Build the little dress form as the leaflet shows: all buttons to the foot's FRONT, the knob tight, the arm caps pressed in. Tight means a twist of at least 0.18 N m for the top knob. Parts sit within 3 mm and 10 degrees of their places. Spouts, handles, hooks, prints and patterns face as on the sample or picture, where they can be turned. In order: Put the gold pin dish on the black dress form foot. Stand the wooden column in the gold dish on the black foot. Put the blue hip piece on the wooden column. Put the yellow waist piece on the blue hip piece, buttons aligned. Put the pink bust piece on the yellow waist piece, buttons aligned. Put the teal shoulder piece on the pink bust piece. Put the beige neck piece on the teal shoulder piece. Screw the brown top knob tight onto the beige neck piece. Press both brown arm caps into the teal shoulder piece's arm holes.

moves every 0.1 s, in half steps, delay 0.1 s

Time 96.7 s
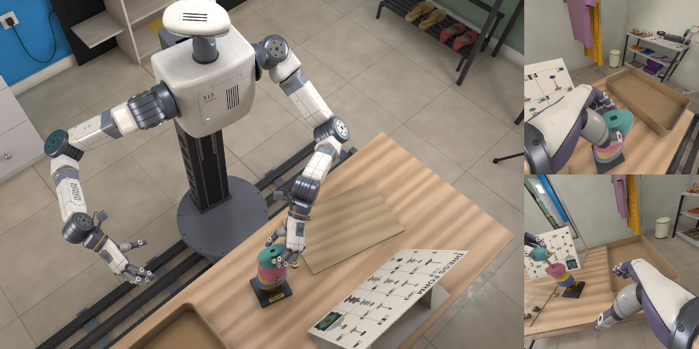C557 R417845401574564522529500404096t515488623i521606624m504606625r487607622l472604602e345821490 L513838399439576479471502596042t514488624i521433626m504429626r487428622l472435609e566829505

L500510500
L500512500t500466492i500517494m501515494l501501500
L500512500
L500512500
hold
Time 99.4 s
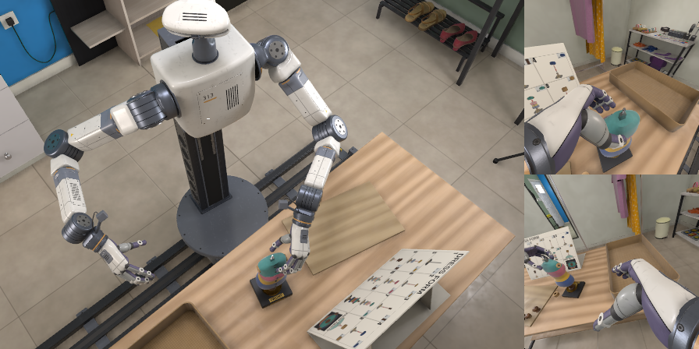C557 R417845401574564522529500404096t515488623i521606624m504606625r487607622l472604602e345821490 L521851402439576478469502595073t516501624i521413626m504413625r487413622l471414610e569833513

L569462523t499498500m500495500
L551472517l501498499
L527484509
hold
hold
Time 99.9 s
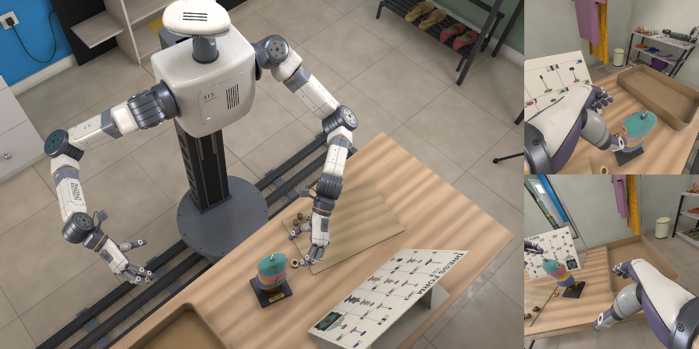C557 R417845401574564522529500404096t515488623i521606624m504606625r487607622l472604602e345821490 L532845406439576479469502595076t514499624i521408625m504408625r487407621l473409609e575829517

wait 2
Lt501501501i499498501m500506499r500501500
Lt501505501i497494501m500526490r500517497l500503501
Lt500510500i495490499m501541473r501544480l504532498
Lt500511499i495490498m502537458r502546460l507551478
Lm502521463r503529451l505542454
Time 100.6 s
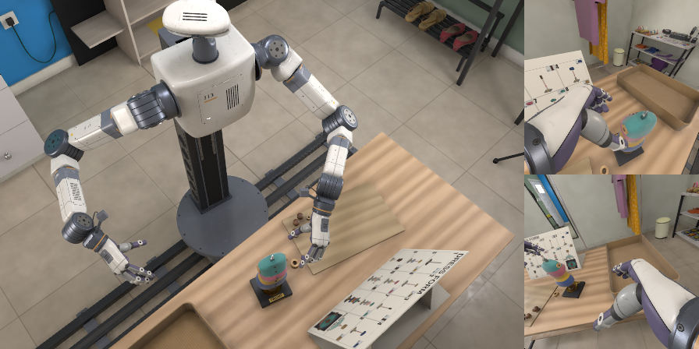C557 R417845401574564522529500404096t515488623i521606624m504606625r487607622l472604602e345821490 L532845406439576479469502595071t515507624i517399625m504444605r487442609l475433610e575829517

Ll502517458
Lm500501492l500501477
Lm500500497r500500496l500498493
L501504502t500491501i500505502l500499496
L504518510500498500500t500485501i500511502
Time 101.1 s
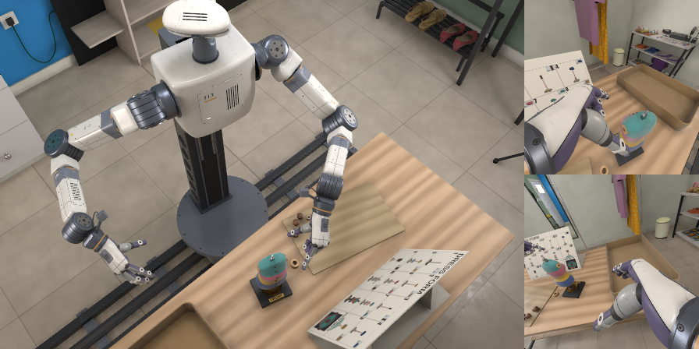C557 R417845401574564522529500404096t515488623i521606624m504606625r487607622l472604602e345821490 L532845406439576479469502595071t515511623i515394624m506456575r490459566l479462562e575830517

L507536519501494502500t500486500i500514501
L512558530501490502500t500489500i500512500
L515572538501488502500t500487500i500510500
L516586540499488503500t500487500i500512500e499532558
L515590538499490503500t500495500i500511500e494530554
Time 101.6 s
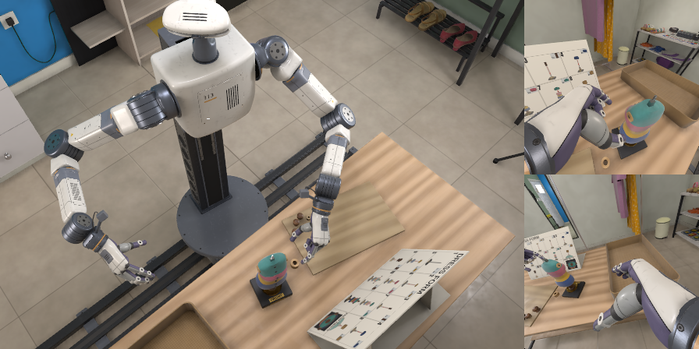C557 R417845401574564522529500404096t515488623i521606624m504606625r487607622l472604602e345821490 L535858412440576475462501593039t515489624i515414626m506456575r490459566l478461560e574837528

L513592535501490502500t500497500i500504500e486530549
L511592533501490502500t500501500i500501500
L512592530501490502500t500492499i500508499m500500498r500500499l501499499
L513592527500492500500t500498500i500503500m500500499r500501500l501500500
L510590527498492501500t501491499i501510499m500500499r500500499l500500499
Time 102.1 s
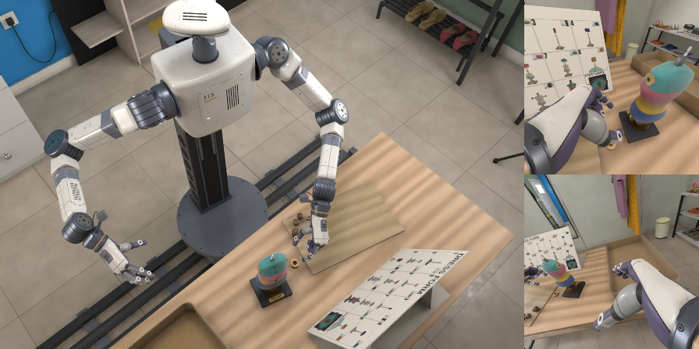C557 R417845401574564522529500404096t515488623i521606624m504606625r487607622l472604602e345820490 L538882421441575470454500589025t515481624i515426625m506456574r490459566l479461560e570844540

L508584523498492501500t500502500i500498500m500500501r500500501l500501500
L507566519500494500500l500499500
L505544511501496502500l501500500
L502524506
hold
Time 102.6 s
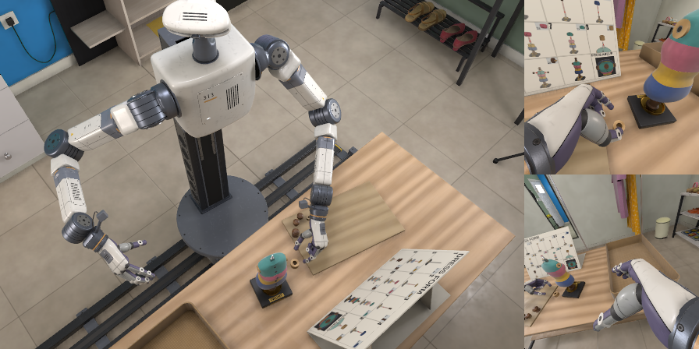C557 R417845401574564522529500404096t515488623i521606624m504606625r487607622l472604602e345820490 L540899425442574466450500587027t515482624i516424625m506456574r490460566l479461560e566848543

hold
hold
L492516495
L487536491
L482548490
L485548491501500497500
